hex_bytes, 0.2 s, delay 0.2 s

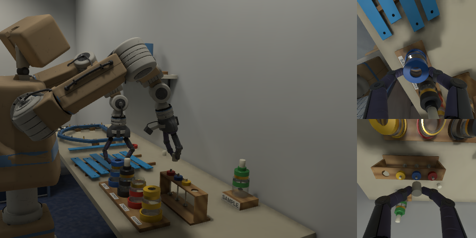R 2 336 1129, 26 96 14, -49 0 87, 15, tips 0 -16 144, 0 16 145. L -225 413 1278, 0 100 0, 99 0 17, 47, tips 0 31 144, 0 -33 145. Base. Camera 527, 1 18 98, 100 -4 0

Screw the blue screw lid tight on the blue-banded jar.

800800800800800800FF68008008008008008007FC8018147FA7FECEDBDE800800800800800800800800800
